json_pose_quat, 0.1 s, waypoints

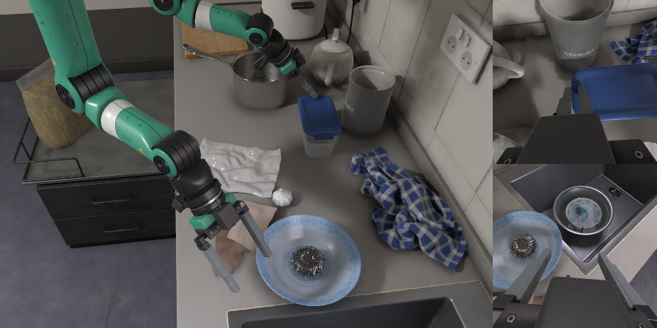R 316 -422 139, 53 -37 -77, -57 -82 0, 80. L 452 162 109, 64 5 -77, 12 -99 5, 11. Base. Camera 338 -807 799, -5 70 -72, 100 8 0
{"right": {"position": [0.316, -0.422, 0.139], "rotation": [0.103, 0.896, -0.283, 0.326], "gripper": 0.080}, "left": {"position": [0.452, 0.162, 0.109], "rotation": [0.000, 0.937, 0.067, 0.342], "gripper": 0.011}, "base": [0.000, 0.000, 0.000]}

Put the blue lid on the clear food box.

{"right": {"position": [0.316, -0.421, 0.139]}, "left": {"position": [0.450, 0.161, 0.092], "rotation": [0.013, 0.937, 0.071, 0.343], "gripper": 0.000}}
